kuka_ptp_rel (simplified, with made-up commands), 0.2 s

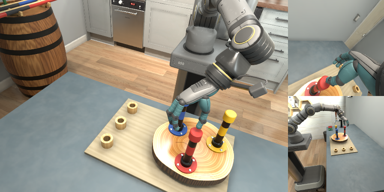R joints -9 51 20 51 125 -70 -78, 661 102 226, 18 10 -98, 47 -88 0, 42, tips 13 12 105, 20 66 106, 5 67 105. Torso joints 574. Base. Camera 1002 128 577, -71 -30 -64, -43 90 6

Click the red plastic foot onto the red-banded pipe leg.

PTP_REL {A1 0.04, A2 0.08, A3 0.02, A4 -0.13, A5 -0.01, A6 -0.01, A7 -0.09}
GRIP(42.0)
